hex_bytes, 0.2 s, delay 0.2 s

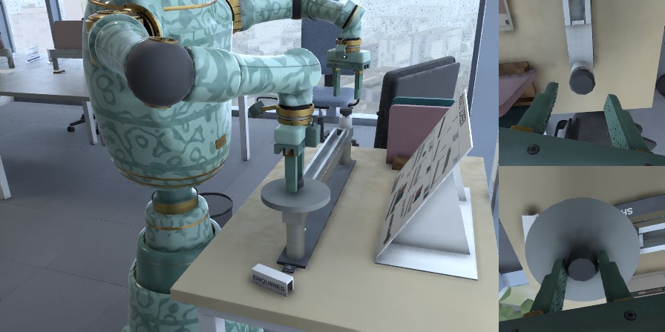R 71 383 844, -1 100 0, 36 1 93, 35. L 262 337 1327, 0 100 0, -78 -1 63, 54. Base. Camera 559, -2 38 92, 100 4 0

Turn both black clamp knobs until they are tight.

800800800800800800FFF7FF8038C9800800800821800800800
